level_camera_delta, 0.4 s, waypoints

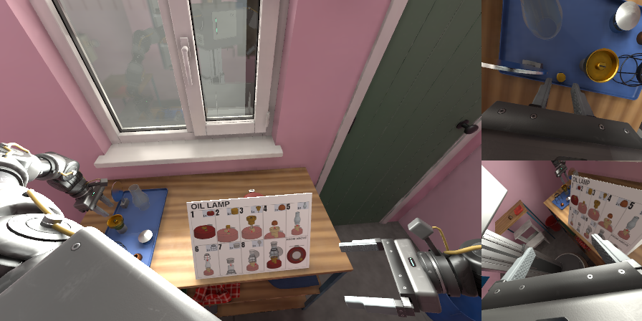R 223 439 135, -83 53 16, 33 24 91, 110. L -566 715 459, 25 97 2, 8 0 -100, 38. Base. Camera 1575, 0 68 73, 100 0 0

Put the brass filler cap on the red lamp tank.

R500500500 L500528501500500501500 B500500500
